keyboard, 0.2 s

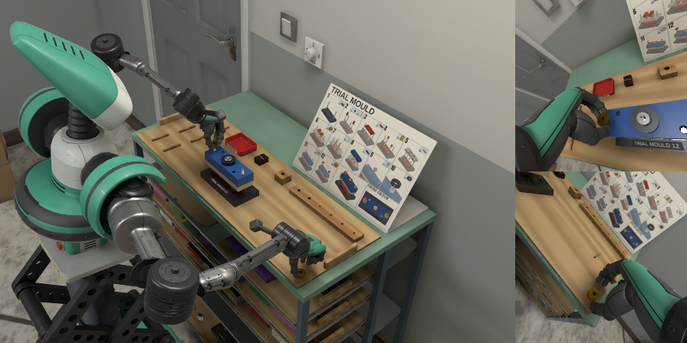R 117 1075 998, 0 100 0, 54 0 84, 38, tips 15 20 124, 23 73 125, 6 73 125, -10 40 66, -22 39 59. L -133 987 1436, 1 100 -2, -47 -1 -88, 20, tips 15 -29 124, 24 -64 125, 6 -63 125, -10 -43 56, -22 -42 51. Base. Camera 1121, 0 61 79, 100 0 0

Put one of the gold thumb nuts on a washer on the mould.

R> x1 L> f5 x15
